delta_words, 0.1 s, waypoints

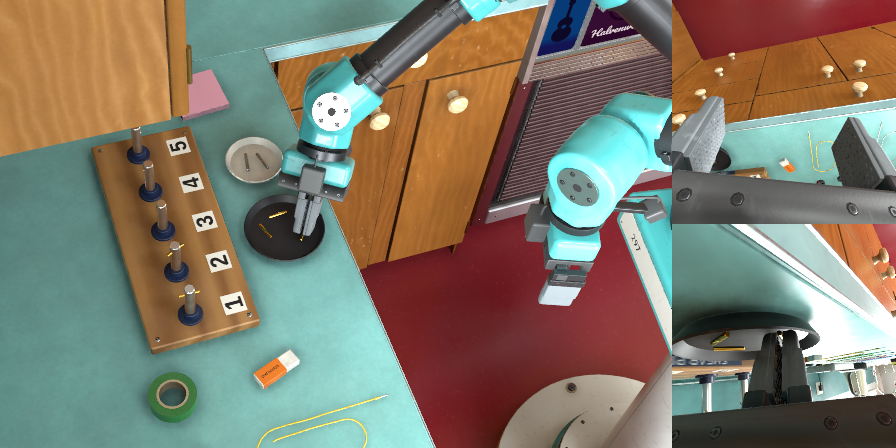R 65 1276 871, -15 79 -60, 97 0 -25, 3. L 359 1095 711, 0 100 0, -3 0 -100, 94. Camera 1301, 7 82 56, 100 -8 0

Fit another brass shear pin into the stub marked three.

R right 1 down 1 near 1 tipaway 2 tipright 1 close 3
